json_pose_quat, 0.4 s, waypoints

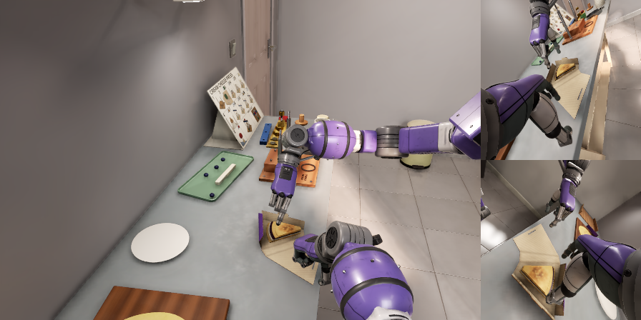R 508 -297 78, 19 4 -98, 12 99 6, 57, tips 15 -2 124, 15 95 126, 6 43 74, -10 40 66. L 433 -100 52, 3 -4 -100, -54 84 -5, 42, tips 15 -8 119, 15 -87 123, 6 -43 74, -10 -40 66. Base. Camera 520 534 703, 11 -87 -48, -99 -10 -3
{"right": {"position": [0.508, -0.297, 0.078], "rotation": [0.093, 0.064, 0.993, 0.025], "gripper": 0.057, "thumb": [0.015, -0.002, 0.124], "index": [0.015, 0.095, 0.126], "middle": [0.006, 0.043, 0.074], "ring": [-0.010, 0.040, 0.066]}, "left": {"position": [0.433, -0.100, 0.052], "rotation": [0.007, -0.283, 0.959, -0.025], "gripper": 0.042, "thumb": [0.015, -0.008, 0.119], "index": [0.015, -0.087, 0.123], "middle": [0.006, -0.043, 0.074], "ring": [-0.010, -0.040, 0.066]}, "base": [0.000, 0.000, 0.000]}

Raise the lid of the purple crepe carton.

{"right": {"position": [0.508, -0.304, 0.076], "rotation": [0.059, 0.209, 0.975, 0.056], "index": [0.015, 0.096, 0.126], "ring": [-0.010, 0.040, 0.065]}, "left": {"position": [0.432, -0.104, 0.045], "rotation": [0.007, -0.278, 0.960, -0.026], "gripper": 0.029, "thumb": [0.016, -0.017, 0.107], "index": [0.016, -0.078, 0.109]}}
